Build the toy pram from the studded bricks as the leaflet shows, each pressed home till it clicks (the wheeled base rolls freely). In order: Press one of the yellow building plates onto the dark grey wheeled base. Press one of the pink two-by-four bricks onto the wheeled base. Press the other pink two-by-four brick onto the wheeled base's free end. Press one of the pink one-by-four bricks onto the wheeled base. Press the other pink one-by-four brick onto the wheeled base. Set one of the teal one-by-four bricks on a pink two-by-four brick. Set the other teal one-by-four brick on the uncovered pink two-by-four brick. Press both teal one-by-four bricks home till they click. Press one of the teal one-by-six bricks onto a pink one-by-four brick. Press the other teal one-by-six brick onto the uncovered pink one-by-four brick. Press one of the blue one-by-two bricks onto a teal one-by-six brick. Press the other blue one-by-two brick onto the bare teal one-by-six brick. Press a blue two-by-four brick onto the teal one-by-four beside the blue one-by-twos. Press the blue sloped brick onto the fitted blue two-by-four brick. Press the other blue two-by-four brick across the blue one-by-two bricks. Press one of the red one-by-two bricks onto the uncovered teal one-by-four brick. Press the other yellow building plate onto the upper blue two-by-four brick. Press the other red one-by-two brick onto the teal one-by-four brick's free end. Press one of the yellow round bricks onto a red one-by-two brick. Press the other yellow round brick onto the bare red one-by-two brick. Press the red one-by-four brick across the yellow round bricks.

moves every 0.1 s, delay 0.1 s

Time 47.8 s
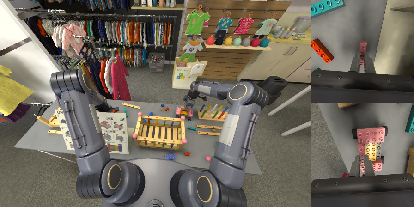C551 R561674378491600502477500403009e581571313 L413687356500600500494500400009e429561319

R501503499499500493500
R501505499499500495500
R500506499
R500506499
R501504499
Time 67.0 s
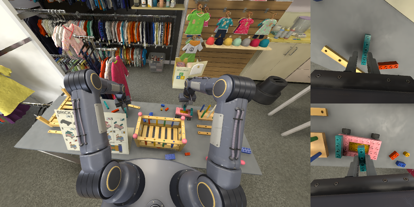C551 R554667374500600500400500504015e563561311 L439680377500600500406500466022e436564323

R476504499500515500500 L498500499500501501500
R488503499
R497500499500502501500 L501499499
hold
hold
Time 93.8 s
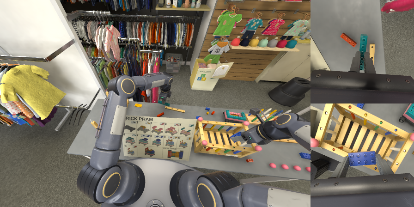C551 R607636302491597524592499539063e580537230 L517663383500600500539500592009e463576332

B500445500
B500439500
B500436500
B501431500
B501428500
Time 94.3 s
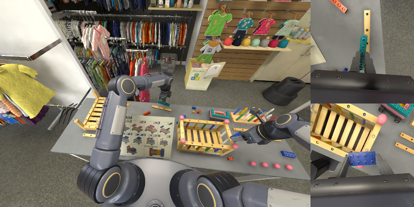C551 R607636302491597524592499539063e579537230 L517663383500600500539500592009e462576332

B500426500
B500425500
B500425500
B500425500
B500428501
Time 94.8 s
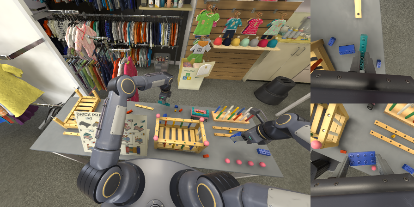C551 R607636302491597524592499539063e578537230 L517663383500600500539500592009e461576332

B500430500
B500433500
B500437500
B500440501
B500446500
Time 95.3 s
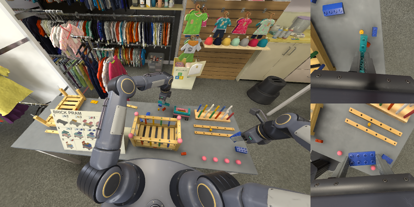C551 R607636302491597524592499539063e582537230 L517663383500600500539500592009e465576331

B500451500
R499499499 B500459500
B500467500
B500474500
B501481500
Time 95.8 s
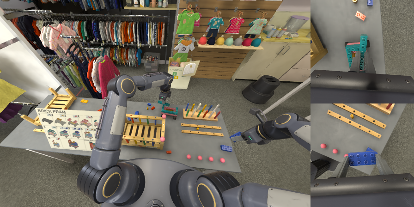C551 R607636303491597524592499539063e580537230 L517663383500600500539500592009e463576332

B500489500
hold
hold
hold
hold
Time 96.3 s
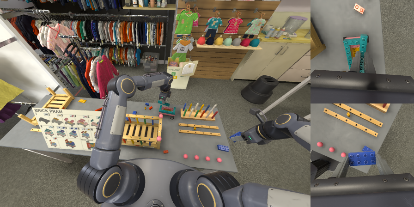C551 R607636303491597524592499540063e582537230 L517663383500600500539500592009e465576331

hold
hold
hold
L503500498500497500500
L508500498500494500500
L515502497500491500500
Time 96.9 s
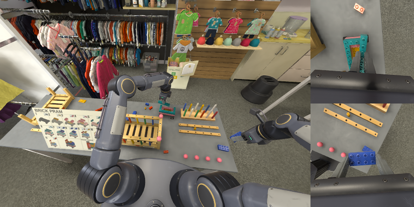C551 R607636302491597524592499539063e582537230 L518663383500600500538500593009e466576331

L517504496500489500500
L515506496500490500500
L509506497501493500500
L504504498
L501501499
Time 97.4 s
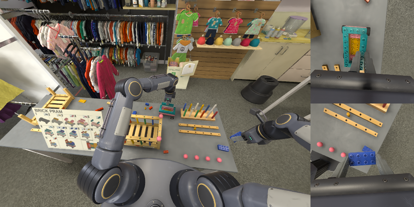C551 R607636302491597524592499539063e582537230 L525666381500600500523500597009e472578331

hold
hold
L499501499499500495500
L500504499498500491500
L499504499
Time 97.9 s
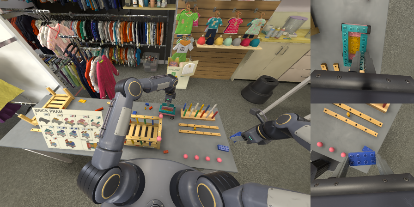C551 R607636302491597524592499539063e582537230 L526666381502600500522500597009e471579331

L499504499
L500504499
L499504499
L496502500
L495500500
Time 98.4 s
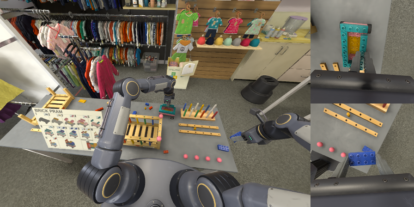C551 R607636302491597524592499539063e582537230 L526669381507600498522500597009e469580333

L495500500501500502500
L497501500501500504500
L498502499501500505500
L498503499501500505500
L498505499
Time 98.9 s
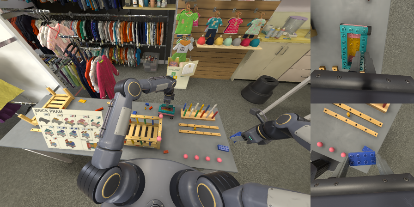C551 R607636302491597524592499539063e582537230 L524670382503600499522500598009e470580332

L498506499
L499506499
L499505499
L499502500
L499501501
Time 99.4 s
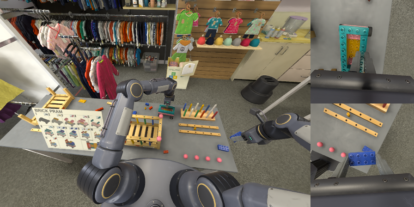C551 R607636302491597524592499539063e582537230 L524673382500600500522500597009e472582332

hold
hold
hold
L499503500
L499506500
L499509500501500500500
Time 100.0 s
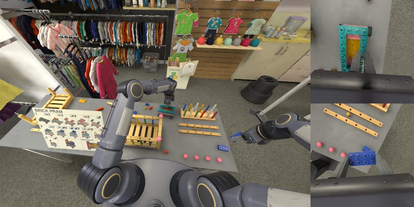C551 R607636303491597524592499539063e582537230 L524673382500600499522501597009e472582333

L499511499
hold
hold
hold
L498510499
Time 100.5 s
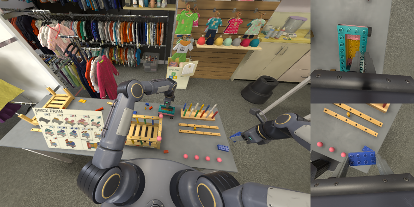C551 R607636303491597524592499539063e582537231 L524674382500600501522499598009e473583333

L498512499
hold
hold
hold
L497514499
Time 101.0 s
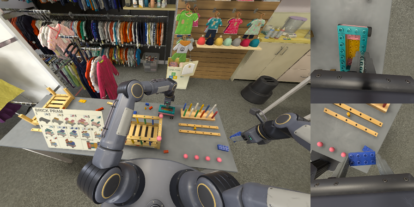C551 R607636303491597524592499539063e582537231 L525674383500600501522499597009e473583334

L497515499
hold
hold
hold
L498509500500500500510
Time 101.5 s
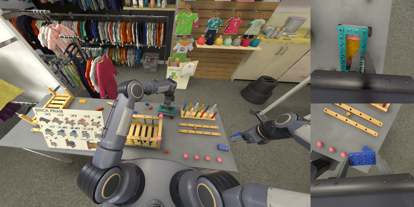C551 R607636303491597524592499539063e582537231 L525674383501600501522499597009e473583334

L498504499
L499501499
L499499498
L499496497
L499494497
